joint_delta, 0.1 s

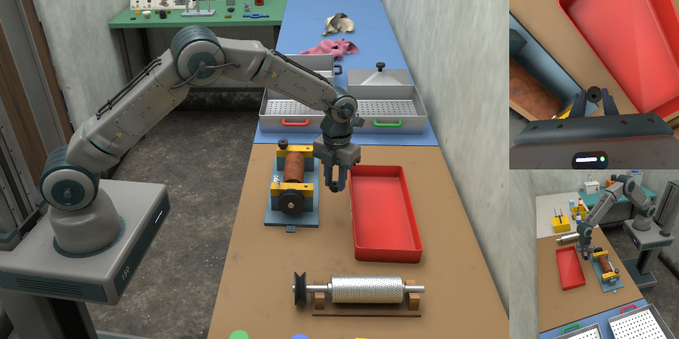R joints -23 47 5 78 -5 55 -32, 611 271 939, 1 0 -100, 88 -48 1, 28. Torso joints 545. Camera 646 -730 1647, -20 81 -55, 98 20 -5

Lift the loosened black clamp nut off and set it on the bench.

R467524444505553467710472
